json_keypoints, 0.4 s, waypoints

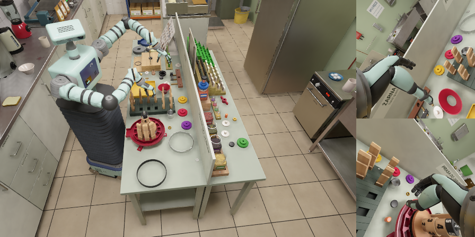R 472 63 239, 0 -1 -100, 100 1 0, 22, tips 13 22 105, 18 57 105, 3 57 105. L 493 345 343, 0 0 -100, -100 0 0, 81, tips 13 10 103, 18 -89 104, 3 -90 105. Base. Camera 937 -976 1221, -16 65 -74, 97 24 0
{"right": {"points": [471.8, 63.6, 359.0, 450.8, 62.8, 239.0, 492.9, 63.1, 239.0], "thumb": [12.5, 22.2, 104.5], "index": [17.7, 56.8, 105.0], "middle": [3.2, 56.9, 105.1]}, "left": {"points": [493.0, 345.2, 462.9, 442.2, 345.3, 343.1, 542.8, 345.3, 342.7], "thumb": [12.7, 10.3, 103.3], "index": [17.8, -89.0, 104.3], "middle": [3.4, -89.5, 105.3]}, "base": [0.0, 0.0, 0.000]}

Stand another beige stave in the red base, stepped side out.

{"right": {"points": [395.7, 197.1, 322.8, 375.7, 189.8, 202.8, 415.6, 204.5, 202.8], "thumb": [12.8, 22.7, 104.5], "index": [17.6, 56.9, 105.0], "middle": [3.2, 57.0, 105.1]}, "left": {"points": [492.7, 345.5, 462.9, 442.1, 345.7, 343.0, 542.7, 345.7, 342.7]}, "base": [-0.1, 0.1, 0.000]}
